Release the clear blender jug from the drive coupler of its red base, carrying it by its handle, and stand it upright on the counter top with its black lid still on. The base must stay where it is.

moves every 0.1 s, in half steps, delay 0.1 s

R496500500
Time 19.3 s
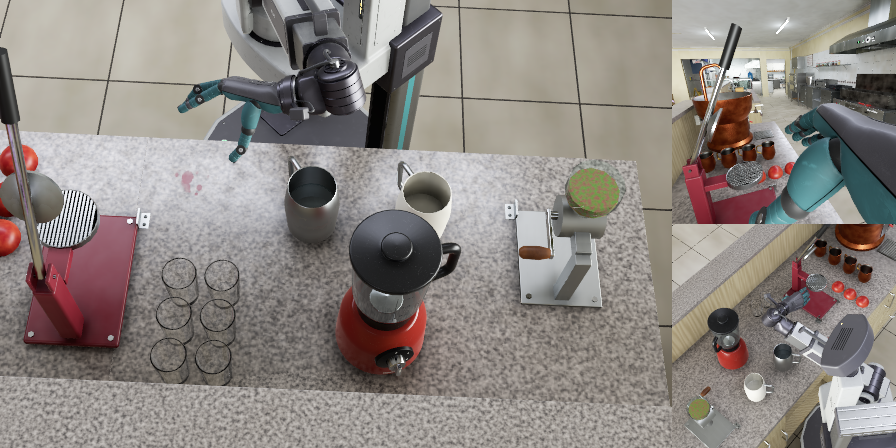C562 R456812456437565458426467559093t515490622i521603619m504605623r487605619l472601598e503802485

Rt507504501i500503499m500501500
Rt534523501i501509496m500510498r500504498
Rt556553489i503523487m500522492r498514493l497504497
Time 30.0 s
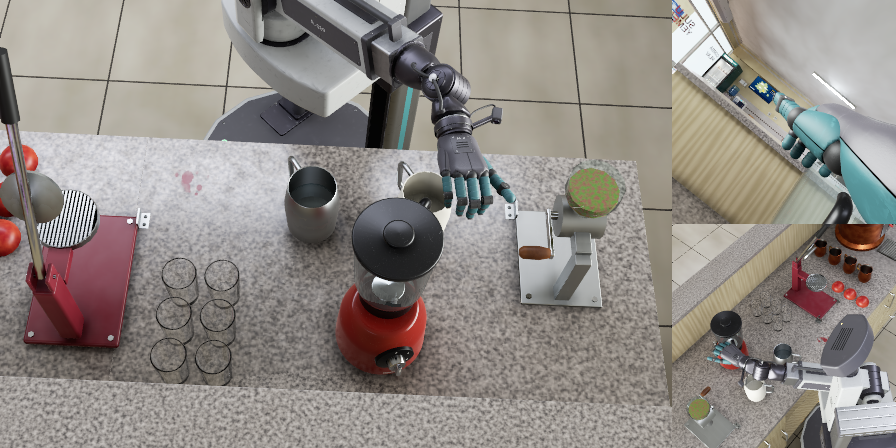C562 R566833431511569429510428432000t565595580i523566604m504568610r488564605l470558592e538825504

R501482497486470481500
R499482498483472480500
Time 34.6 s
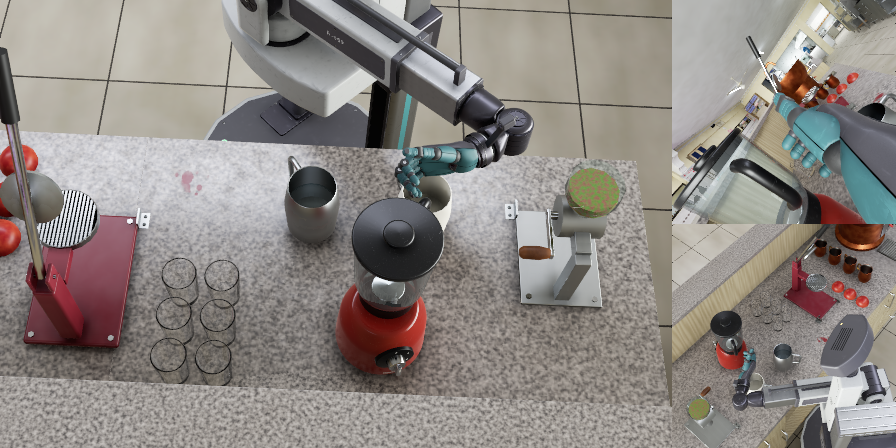C562 R547840444466495406406500534000t565595580i523566604m504568610r488564605l470558592e570846498

R494490483
R486498474i500498499m500498499r500498499l500499499
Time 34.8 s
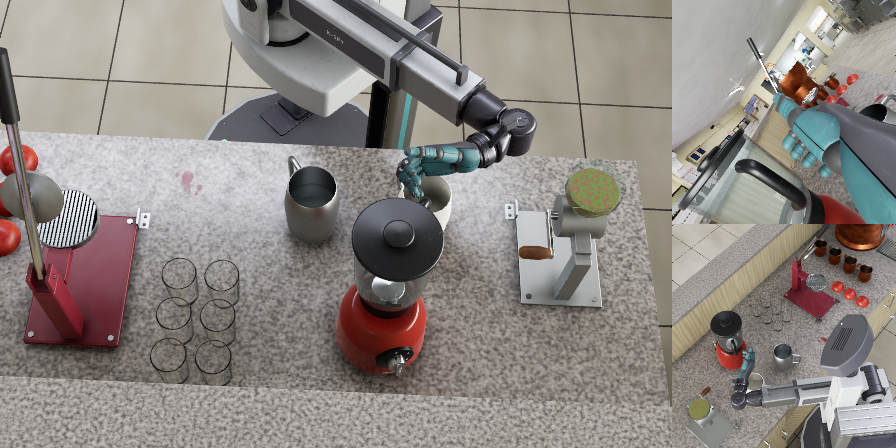C562 R547838443465495407407500535000t565595580i523566604m504568610r488564605l470558592e571845497

R480500465l500498499
R480498461t499501499i500498499m500497499r500498499
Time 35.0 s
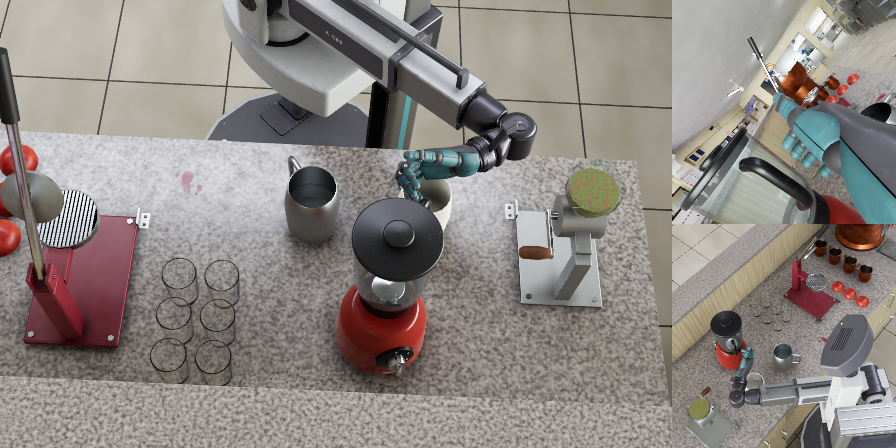C562 R546838440464495407407500536000t565595580i523566604m504568610r488563605l470558591e571845494

R480498461t497502499i499497498m500497498r500497498l500498499
R482498464t497502499m500497498r500497498l500498499
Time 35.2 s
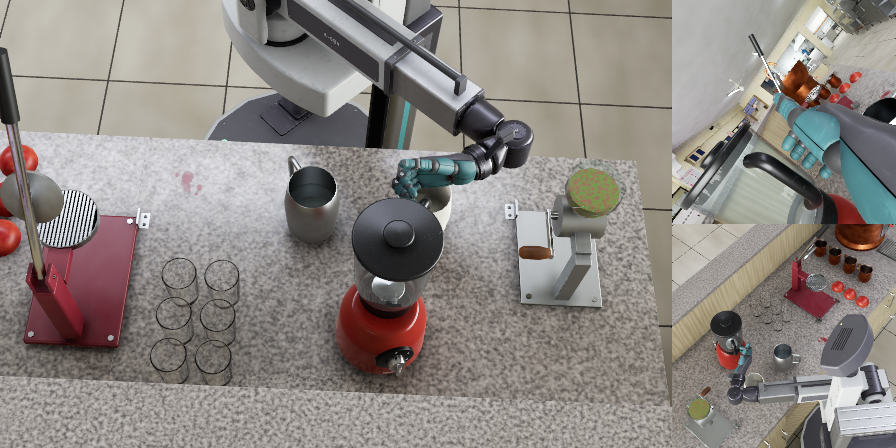C562 R544838436464495407407500536000t564596580i523565603m504566609r488562604l471556591e569845490

R486498471t496502500i500496498m500496497r500497498l500498499
R491498475t497501500i500497498m500496497r500497498l500498499
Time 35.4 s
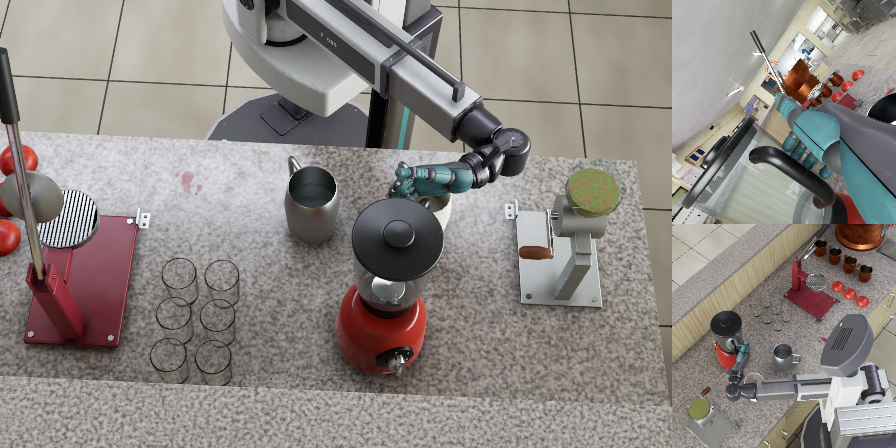C562 R542838431464495407407500536000t562597579i522562602m504563607r488560602l471555590e568845485

R496500479t497501500i500496497m500496497r500496497l500498498
R499498484t498501499i500497497m500496497
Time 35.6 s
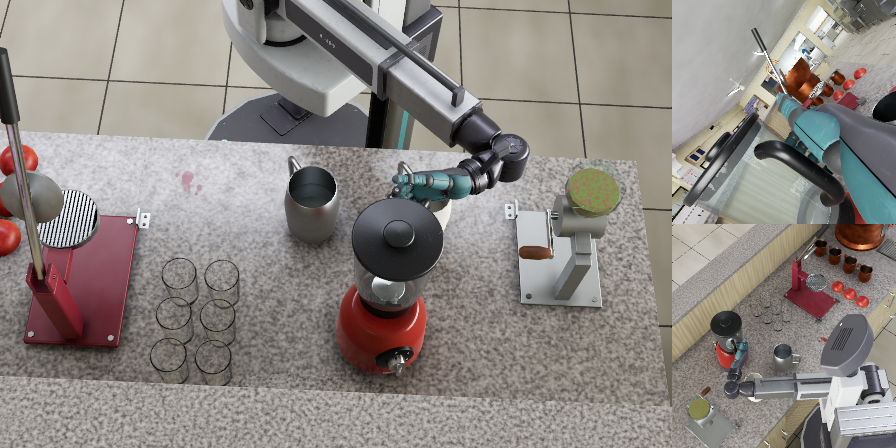C562 R542838429464495407407500536000t560598579i522560601m504561606r488558601l471554590e568845484

R499498487t497501499i500496497m501496497r500497497l500498498
R500498488t497501499i500497497m501497497r500497497
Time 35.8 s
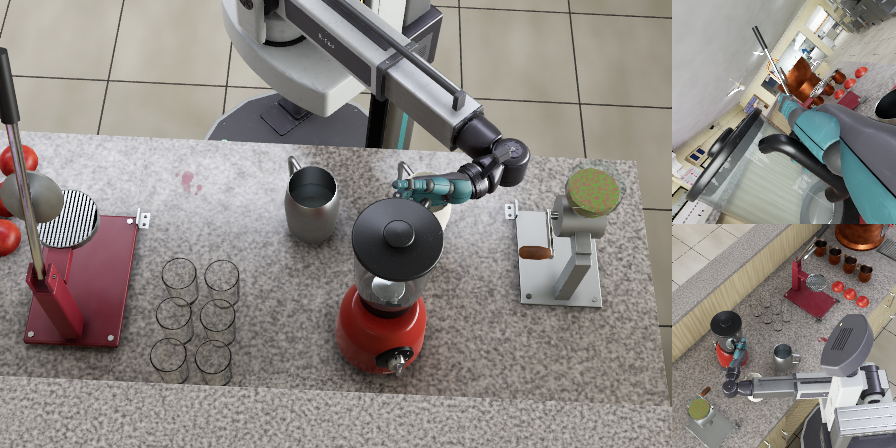C562 R542838427464495407407500536000t559599579i522558599m504559604r488556599l471553588e568845482

R499500491t497501499i500497497m500496497r500497497l501498498
R499498491t497501499i500497497m500497497r500497498
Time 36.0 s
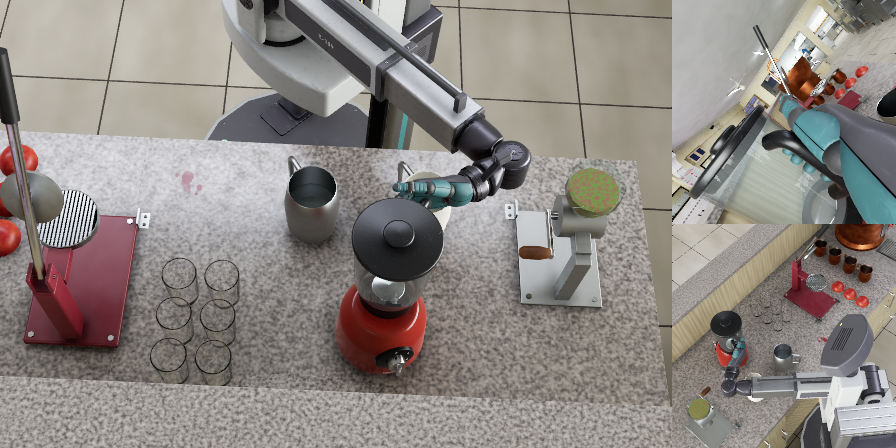C562 R542838426464495407407500536000t557599578i522556597m505556602r488554598l471552587e569845481

Ri500497497m500497496r500497497l500498498
R497496495i500497497m500497496r501497497
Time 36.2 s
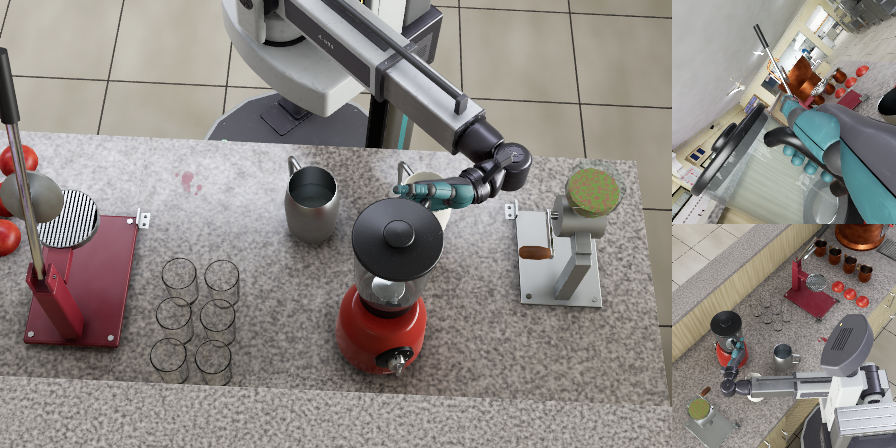C562 R543838425464495407407500536000t555600578i522554595m505554600r488552596l471551586e569845480

R498496497i500497497m500497496r501497497l500498498
R498496497i500498497m500497497r500498497
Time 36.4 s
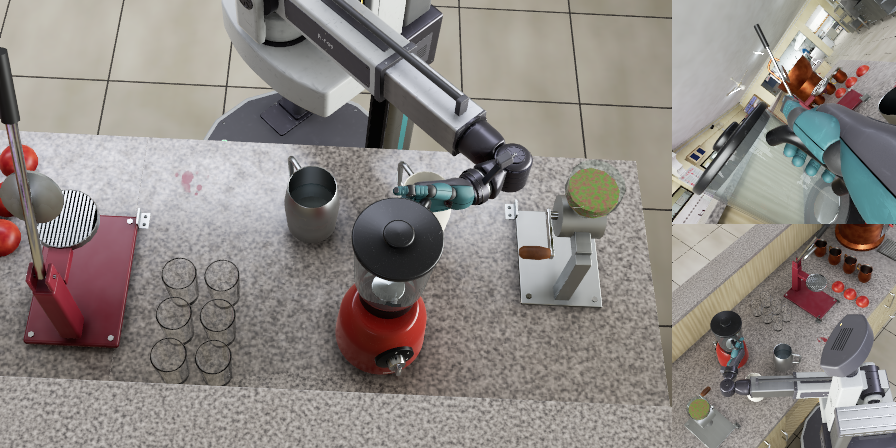C562 R543838424464495407407500536000t554600577i522552593m505552597r488550594l471550585e569844479

R498496497i500498497m500498497r500498497
R495498496i500498498m500498497r500498498l500499499
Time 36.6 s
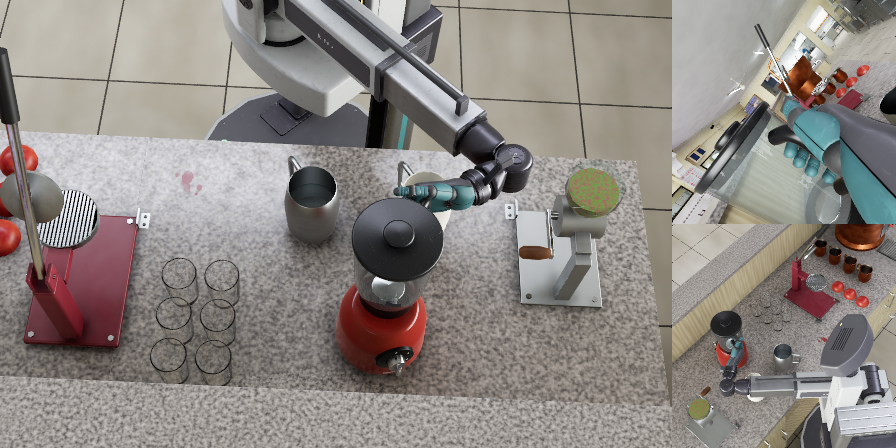C562 R543837424464495407407500536000t553600577i522550591m505550595r488548591l471548584e569844479

Rt501500500i500498497m500498497r500498497l500498498
Ri500497496m500497496r500498496
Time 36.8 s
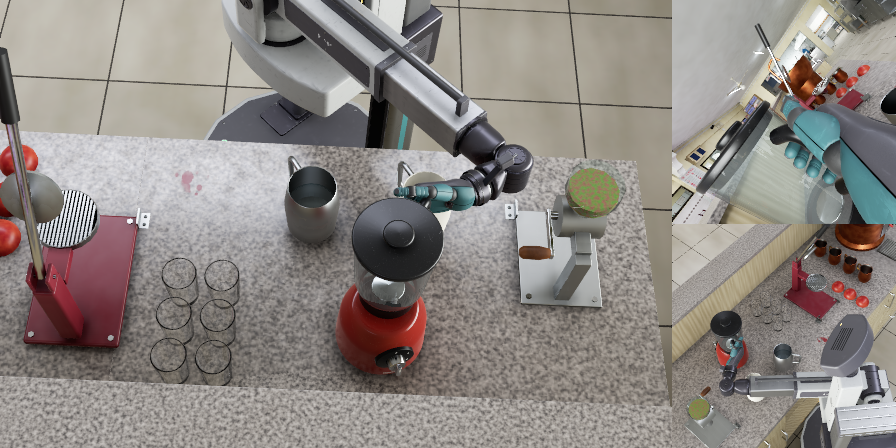C562 R543837423464495407407500536000t554600577i522550590m505549593r489547590l471548584e569844479

R497498499t504499501i500497496m500497496r500498496l500498498
Rt506498502i500497495m500497495r500498496
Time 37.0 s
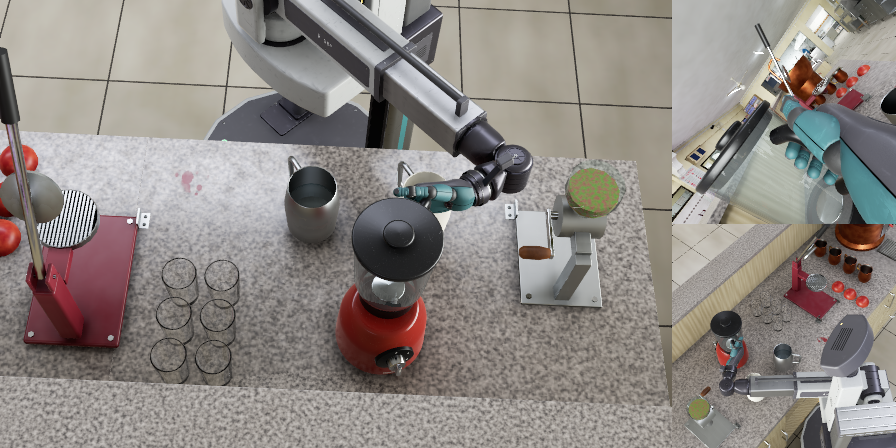C562 R543837423464495407407500536000t555600577i522548587m505548591r488546588l471547582e569844478

Rt507496502i500498495m500497495r500498496l500499498
Rt506497501i500498495m500498495r500498496l500499498
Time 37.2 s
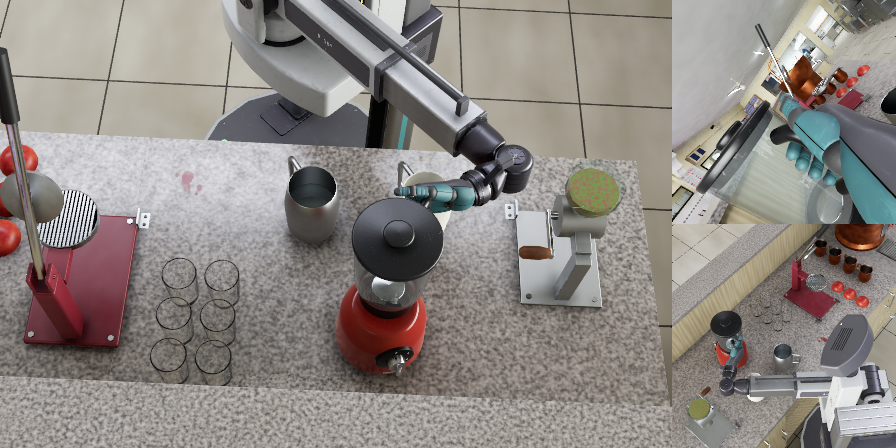C562 R543837423464495407407500536000t558599578i522546585m505546588r489545586l472546581e569844478

Ri500498495m500498495r500498496l500499498
Ri500498495m500498495r500498496l500499498
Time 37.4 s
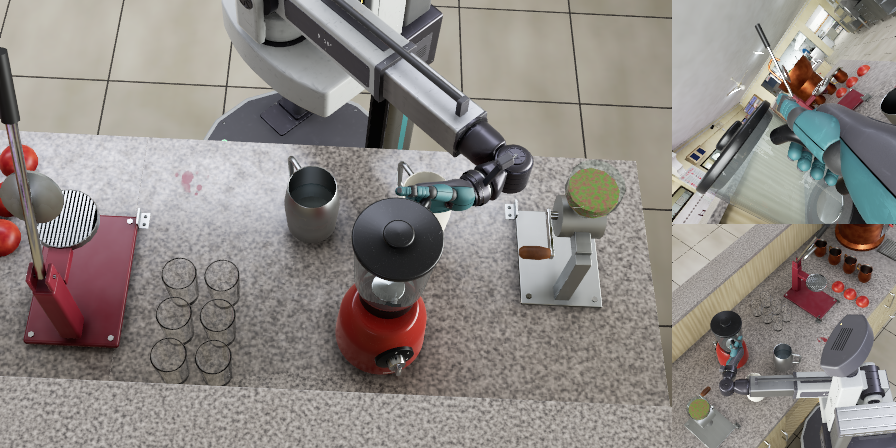C562 R543837423464495407407500536000t562597579i522545581m505544585r489543583l472545580e569844478

Ri500498495m500498495r500498496l500499498
Rm500498495r500499496l500499498
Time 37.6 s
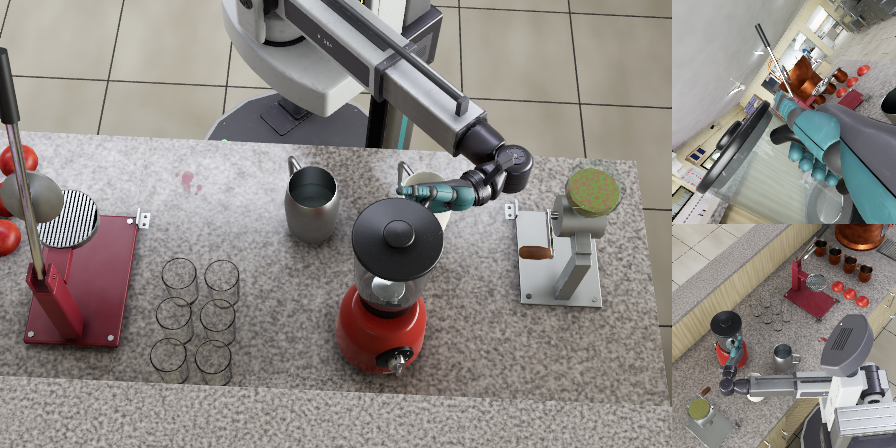C562 R543837423464495407407500536000t564596579i522543580m505543582r489542580l472545579e569844478

Ri500499495m500499495r500499496l500499498
Ri500499495m500499495r500499496l500499498
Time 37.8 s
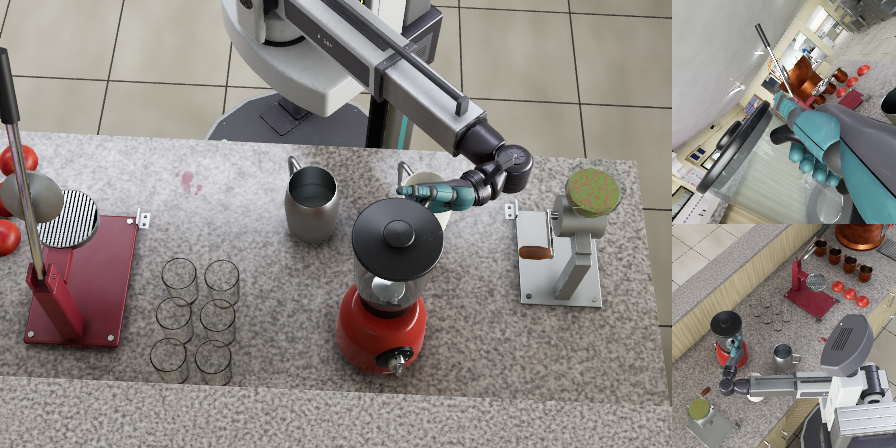C562 R543837423464495407407500536000t564596579i522542578m505541581r489541579l472544578e569844478

Ri500499495m500499495r500499496l500499498
Ri500499495m500499495r500499496l500499498
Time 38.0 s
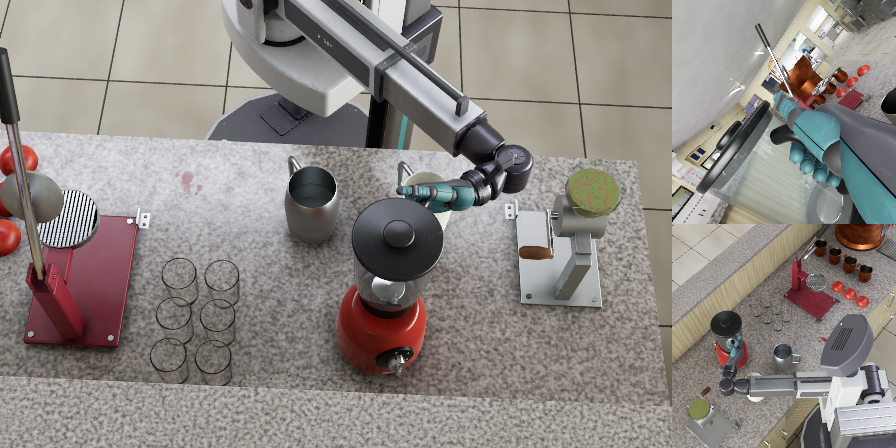C562 R543837423464495407407500536000t564596579i522541577m505540580r489540578l472543576e569844478

Ri500499495m500499495r500499496l500499498
hold
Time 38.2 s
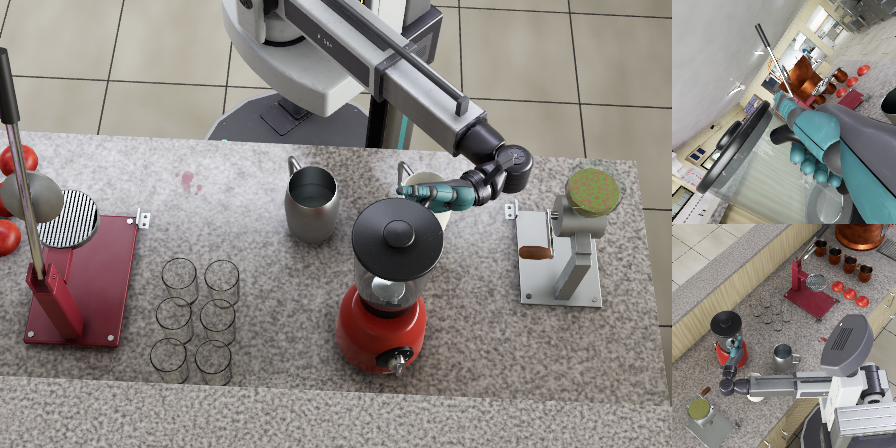C562 R543837423464495407407500536000t564596579i521540576m505539578r489539578l472543575e569844478

Ri500499497m500499497
Ri500500499m500500499r500500499
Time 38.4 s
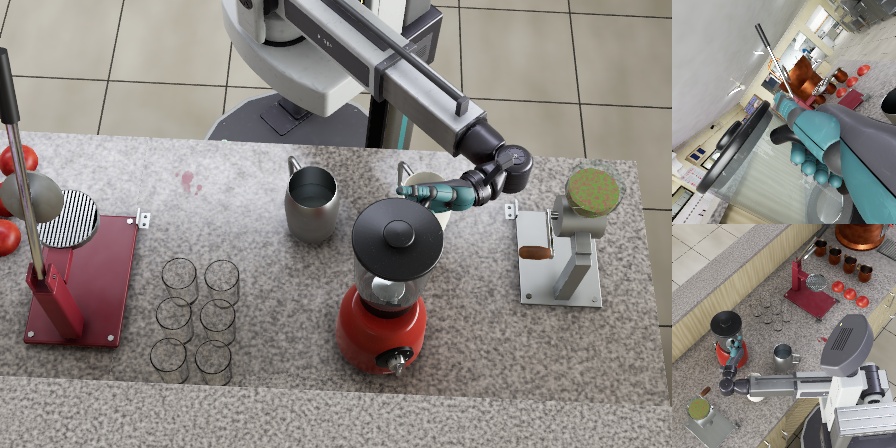C562 R543837423464495407407500536000t564596579i521538575m505538577r489538577l472542574e569844478

Rm500500499
Ri500500499m500500498
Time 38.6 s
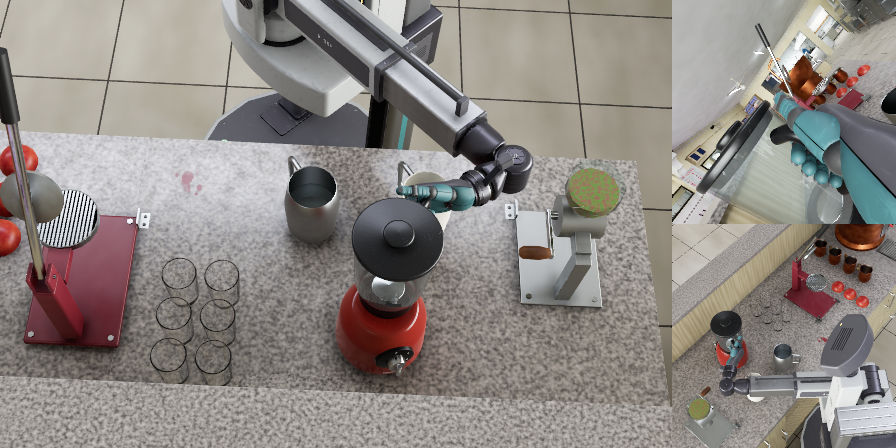C562 R543837423464495407407500536000t564596579i521538574m505537577r489538577l472542574e569844478

Ri500499496m500499496r500499497l500499499
hold
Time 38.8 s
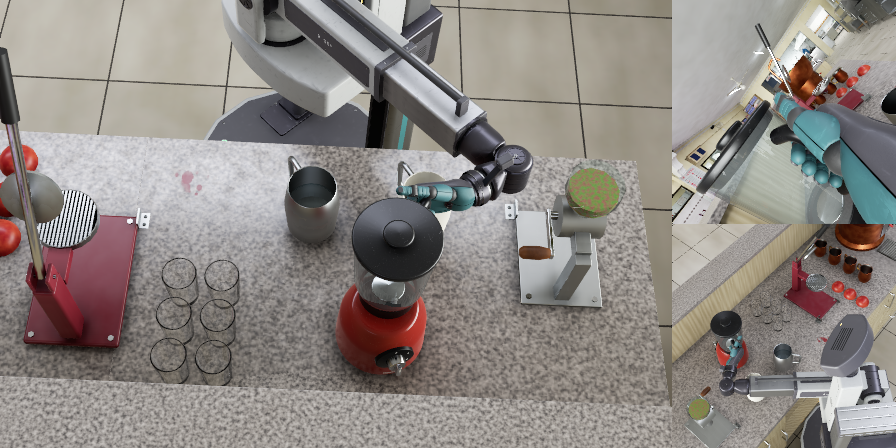C562 R543837423464495407407500536000t564596579i521538574m505537576r489538577l472542574e569844478

Rm500499496r500499497l500499498
R496492500497500499500i500500496m500500496r500499497
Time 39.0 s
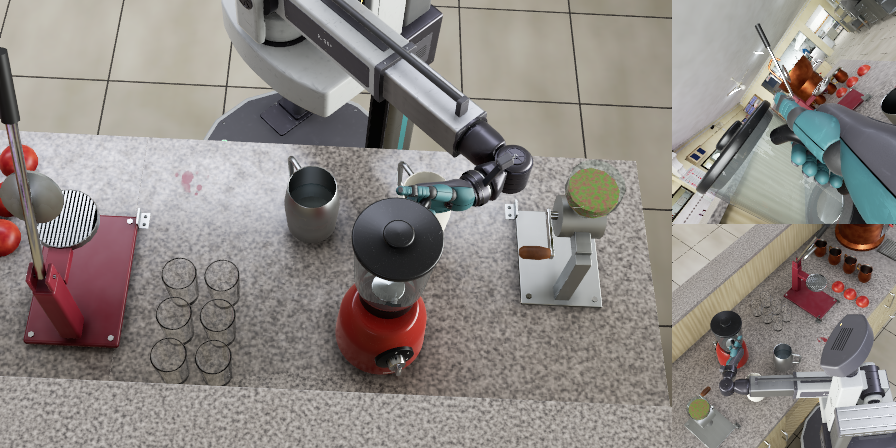C562 R543837423464495407407500536000t564596579i521537573m505536575r489537576l472542574e569844478

R497484502494500501500m500500496
R498478501492500503500i500500499m500500498r500500499
